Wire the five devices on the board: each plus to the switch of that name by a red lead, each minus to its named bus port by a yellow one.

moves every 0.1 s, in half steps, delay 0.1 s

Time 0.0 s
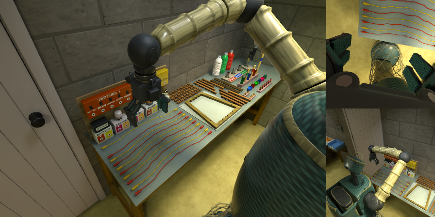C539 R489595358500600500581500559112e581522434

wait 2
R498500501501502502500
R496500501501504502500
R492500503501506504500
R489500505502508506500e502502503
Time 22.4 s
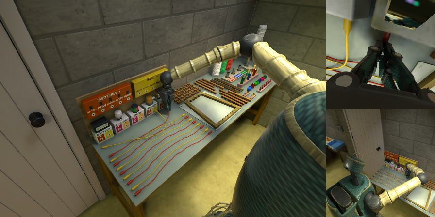C539 R508678473503600497574500568006e615570469

R502498496
hold
hold
R499498498
hold
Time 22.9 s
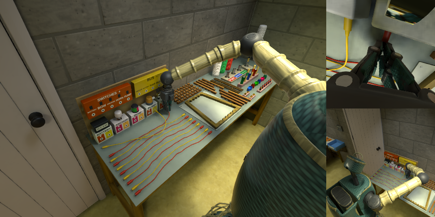C539 R508678473501600499574500567006e616569469

hold
hold
R502498499500500500514
hold
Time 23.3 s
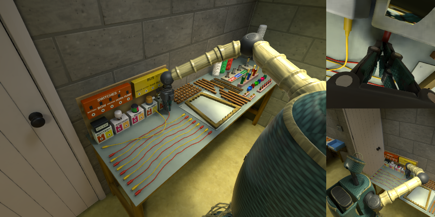C539 R508678473501600499574500567006e616569469

hold
hold
R502494496
R510478486
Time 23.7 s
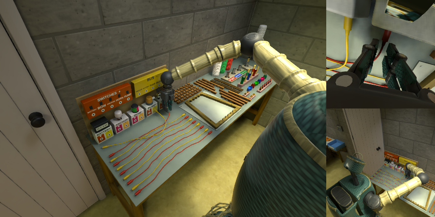C539 R509678473501600499574500567020e616569469

R511462470500496500500
R495454447500486500500e504474495
R471458426500474500500e479478490
R448472410500462500500e451482485
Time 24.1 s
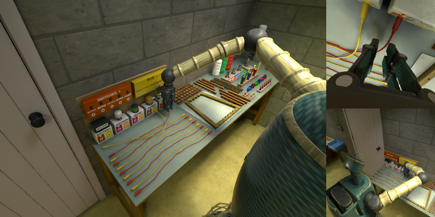C539 R509670464501600499569500573020e618564468

R430482402500456500500e429492481
R424488400499452498500e416500477
R422492401499452498500e415506476
R421494404500454500500e416510473
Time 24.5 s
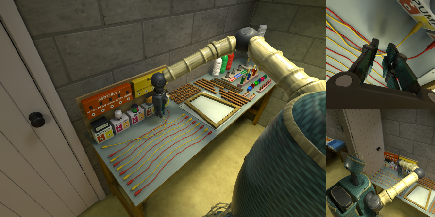C539 R494666443502600499541500591020e604561464

R421496404498454501500e415510469
R421498404498452501500e412512464
R420498405501452502500e411514459
R420500405501452502500e411516455
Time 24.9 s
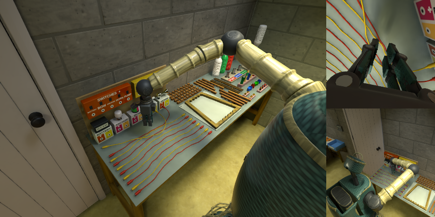C539 R478665423502600500507500600020e586563457

R420500405498454501500e413516451
R420500405498454501500e413522448
R420504405500452500500e415528444
R421512406501450502500e418530440
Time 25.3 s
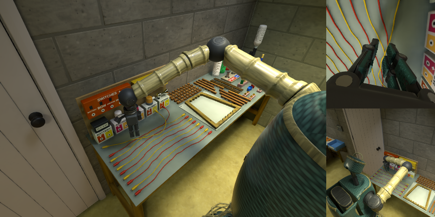C539 R460666402502600501471500596020e566567446

R425524413499452503500e422534440
R440536430498458501500e438538448
R455544453498466501500e453538460
R472540473501476502500e470534474
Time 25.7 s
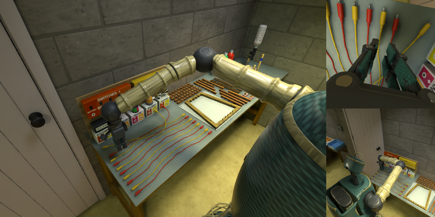C539 R446672384502600501441501581020e549575433

R486528487501484502500
R495514496
hold
hold
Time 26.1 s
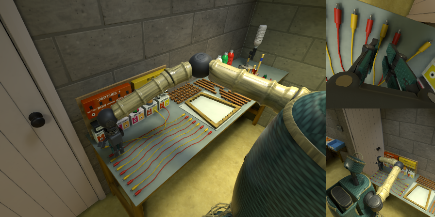C539 R443677382502600501433500574020e545580429

hold
R504510499500498500500
R508522497
R505528497500498500500
R502526499
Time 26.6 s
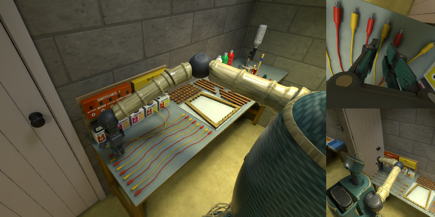C539 R444679382502600501433500574020e545581429

R500522500e501516502
R500516500e502518503
R500510500e500506500
hold
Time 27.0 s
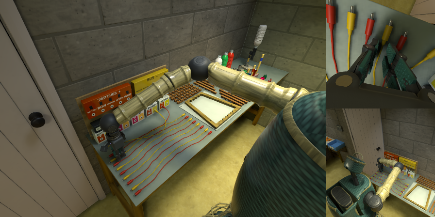C539 R444684382502600501432500574020e545584429

hold
R502502499500500500480
hold
hold
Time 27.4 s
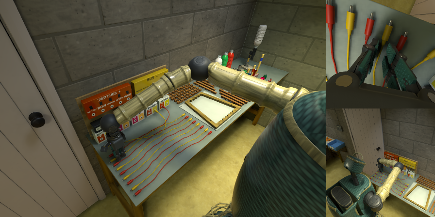C539 R444684382501600501432500574019e545584429

R499500498
hold
hold
hold
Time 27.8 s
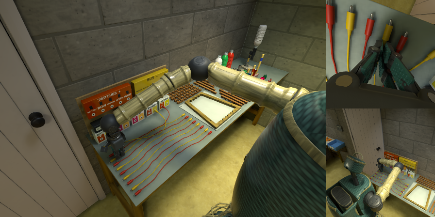C539 R444684381501600501432500574005e544584429

R500480500500504500500
R499462503500512500500e505480504
R500458510500530500500e510478508
R499466516500548500500e508476504
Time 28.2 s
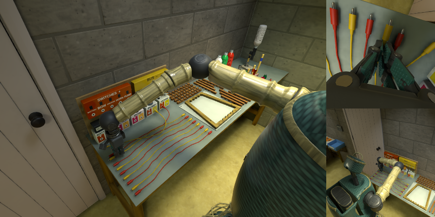C539 R444679382501600501437500578005e545582429

R496472519500562500500e508478504
R498476521500568500500e508478504
R498480521500572500500e507478503
R498482521500572500500e506478501
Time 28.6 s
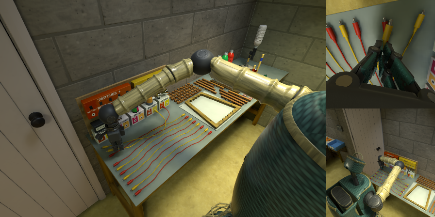C539 R443674386501600500479500598005e547577430

R496486522500572500500e503484501
R494490523500572500500e502484499
R491498526500572500500e501488497
R488504528500570500500e497494495
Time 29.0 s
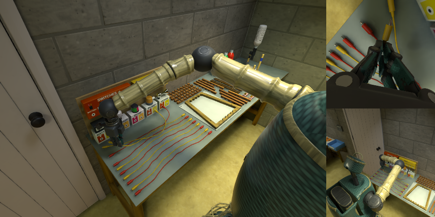C539 R442671391501600499533500594005e547573430

R484516530501562502500e494504495
R482526530501550502500e490512492
R483530524500534500500e487522492
R485526520500522500500e491520494
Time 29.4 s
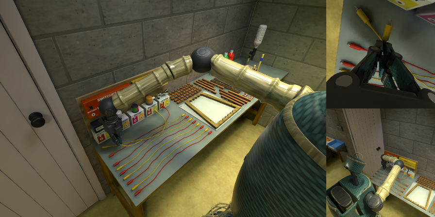C539 R438675397501600499569500572005e546574429

R491518511e495514496
Re500506500
hold
hold
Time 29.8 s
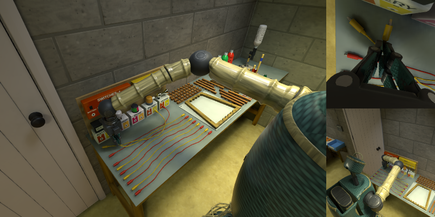C539 R437678399501600499574500567005e545577428

R491500504
R484498509
R482498510
R486498512
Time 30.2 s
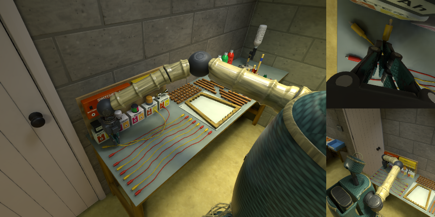C539 R434678400501600499574500567005e544578427

R490500514
R489500515
R485500520
R483500524
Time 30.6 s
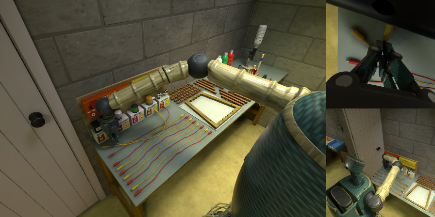C539 R432678402501600498574500568005e542579426

R486500519504502502500
hold
hold
R496498508e505498507
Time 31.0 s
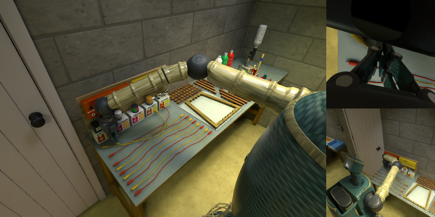C539 R432678403502600498574500567005e541580425

R500498500
R502498499502500503500
hold
hold
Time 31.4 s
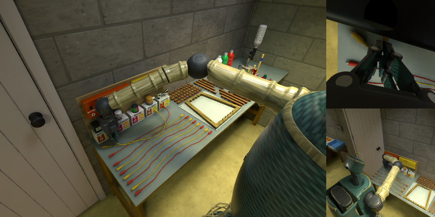C539 R432678403501600499574500567005e542580426

R500498500500500500514
hold
hold
R502500499
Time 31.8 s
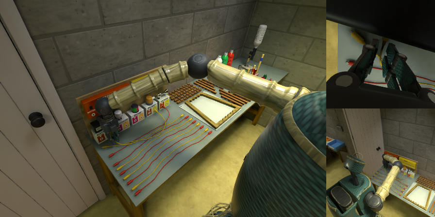C539 R432678403501600499574500567020e542580426

R505490494
R514472485
R522454472500490500500
R528446459500472500500e518460512
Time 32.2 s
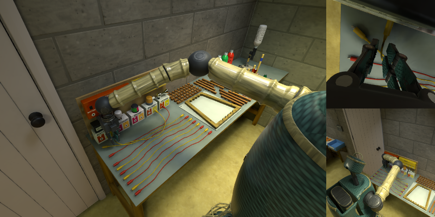C539 R434674401501600499574500568020e543577427

R530454452500452500500e516472513
R530472448499436498500e514482510
R529486451499428498500e507494507
R531494450499426498500e507498507
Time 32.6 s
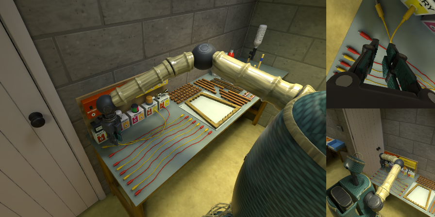C539 R440666390501600500542500591020e547570429

R530502452500424500500e505502507
R527508455500424500500e501510504
R522518461499426498500e501518504
R516528470499426498500e496522501
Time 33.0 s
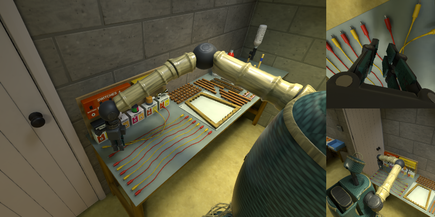C539 R447667380501600500487500599020e548570431

R508532480500430500500e493528500
R504536485500440500500e493534500
R500532493500454500500e494526499
R499526496500468500500e493522497
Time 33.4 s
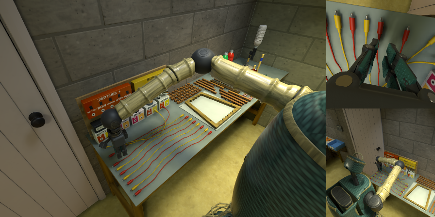C539 R448674376501600501442500581020e547576431

R499514498500480500500
R500506500
hold
R500500500500500500500
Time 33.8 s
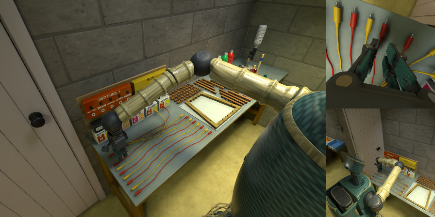C539 R448677376501600501432500574020e546579431

hold
hold
R505510497500502500500
R507522493
R505528494
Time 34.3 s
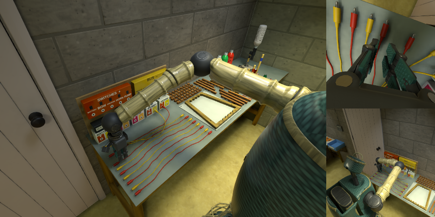C539 R449678376501600501433500574020e546579431

R503528498
R500524500
R500516500e497514499
R500508500e502510503
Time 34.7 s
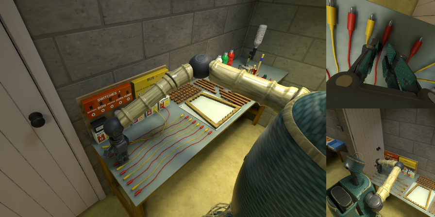C539 R449684375501600501433500574020e545581430

hold
hold
R500502500502500499490
R500502500502500499490
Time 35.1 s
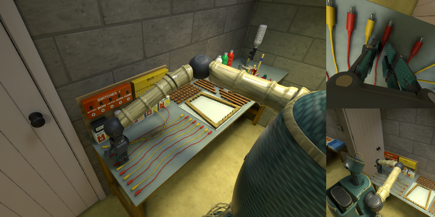C539 R449684375501600501433500574020e546583430

R500502500500500500490
R500502500500500500490
hold
hold
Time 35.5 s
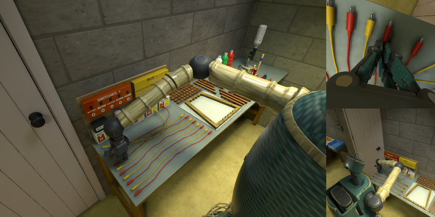C539 R449684375501600501433500574005e546583430

hold
hold
R501478502500504500500
R502452503500510500500e509472506
R503432508500530500500e513462508
